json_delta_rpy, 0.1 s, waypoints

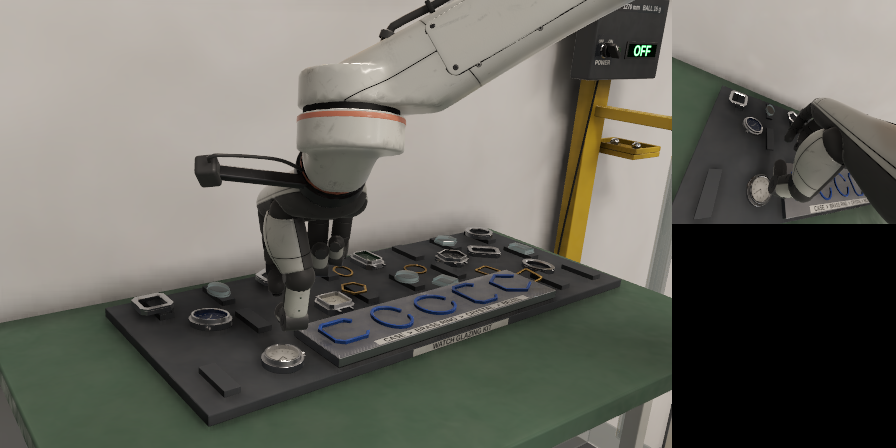R 459 604 45, 10 0 -99, 99 -4 10, 23, tips 24 36 155, 24 97 157, 9 62 105, -14 57 94, -30 55 85. Base. Camera -233 758 370, 91 -28 -30, -28 -96 5

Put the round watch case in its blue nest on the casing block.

{"arm": {"position": {"x": -59.9, "y": 10.6, "z": -1.8}, "rotation": {"roll": 0.2, "pitch": 5.4, "yaw": 2.8}, "grip": 0.16, "thumb": {"thumb_x": 0.1, "thumb_y": -0.1, "thumb_z": 0.0}, "index": {"index_x": 0.0, "index_y": -0.2, "index_z": -0.1}, "middle": {"middle_x": 0.0, "middle_y": 0.1, "middle_z": 0.0}, "ring": {"ring_x": -1.5, "ring_y": -0.1, "ring_z": 0.5}, "little": {"little_x": 0.8, "little_y": -0.3, "little_z": 0.5}}}
